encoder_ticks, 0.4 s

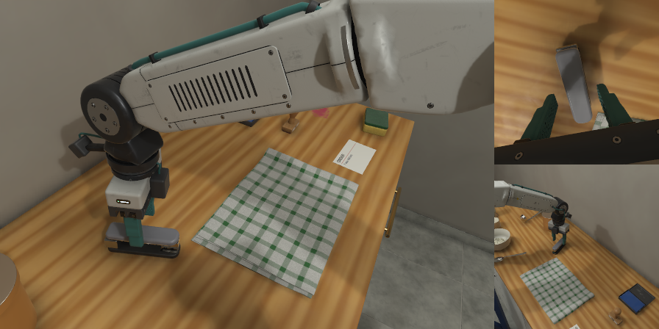R joints -47 33 85 0 62 -23, 693 456 64, 0 0 -100, 94 -35 0, 56. Camera 286 452 516, 72 -29 -62, -30 -95 10
1516,2428,3017,2046,2749,1787,56

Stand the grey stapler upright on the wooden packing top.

1513,2459,3030,2046,2704,1790,56
